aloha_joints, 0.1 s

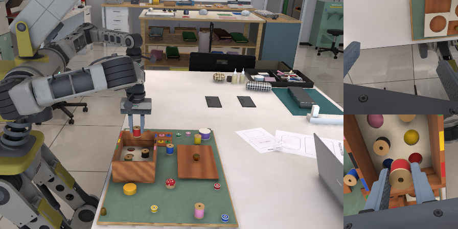R joints 107 6 -111 98 -75 70 1, 374 35 136, 0 0 -100, -100 7 0, 29. L joints 123 75 -117 119 100 -91 19, 360 325 203, 0 0 -100, -40 -92 0, 110. Torso joints 357. Base. Camera 404 -1068 693, 8 91 -41, 100 -8 3
[2.148, 1.309, -2.038, 2.080, 1.745, -1.584, 0.326, 1.00, 1.862, 0.103, -1.931, 1.711, -1.317, 1.220, 0.013, 0.27, 0.357, 0.000, 0.000, 0.000]

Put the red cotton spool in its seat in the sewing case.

[2.148, 1.309, -2.038, 2.080, 1.745, -1.584, 0.326, 1.00, 1.861, 0.041, -1.913, 1.713, -1.314, 1.216, 0.078, 0.21, 0.357, 0.000, 0.000, 0.000]
